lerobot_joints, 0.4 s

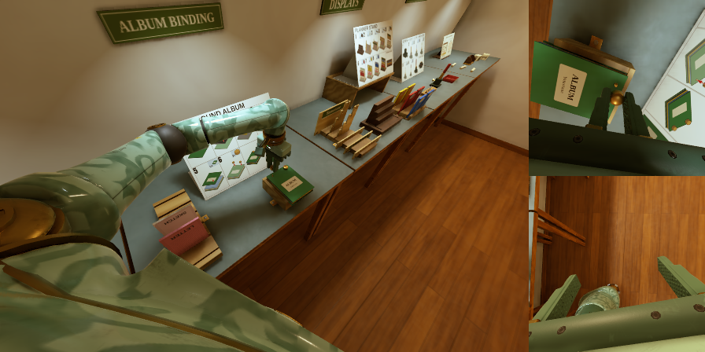R joints 53 120 -22 132 -100 93 11, 305 -433 421, 42 -10 -90, -21 -98 1, 110. L joints 70 31 -70 78 106 -113 62, 534 201 127, 0 0 -100, 31 95 0, 19. Torso joints 417. Base. Head 26 49. Camera 112 33 591, 59 28 -75, 43 -90 0
{"right_j1.pos": 52.6, "right_j2.pos": 119.7, "right_j3.pos": -22.2, "right_j4.pos": 132.2, "right_j5.pos": -99.6, "right_j6.pos": 93.1, "right_j7.pos": 11.3, "right_grip.pos": 100, "left_j1.pos": 69.9, "left_j2.pos": 31.1, "left_j3.pos": -69.8, "left_j4.pos": 78.4, "left_j5.pos": 106.1, "left_j6.pos": -113.2, "left_j7.pos": 61.9, "left_grip.pos": 17, "t1.pos": 416.8, "forward.pos": 0.0, "left.pos": 0.0, "turn_left.pos": 0.0, "pan.pos": 25.5, "tilt.pos": 48.7}

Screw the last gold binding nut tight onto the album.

{"right_j1.pos": 52.6, "right_j2.pos": 119.7, "right_j3.pos": -22.3, "right_j4.pos": 132.2, "right_j5.pos": -99.6, "right_j6.pos": 93.0, "right_j7.pos": 11.2, "right_grip.pos": 100, "left_j1.pos": 69.3, "left_j2.pos": 31.1, "left_j3.pos": -69.7, "left_j4.pos": 78.0, "left_j5.pos": 105.0, "left_j6.pos": -112.2, "left_j7.pos": 61.1, "left_grip.pos": 1, "t1.pos": 416.8, "forward.pos": 0.1, "left.pos": 0.0, "turn_left.pos": 0.0, "pan.pos": 25.5, "tilt.pos": 48.7}
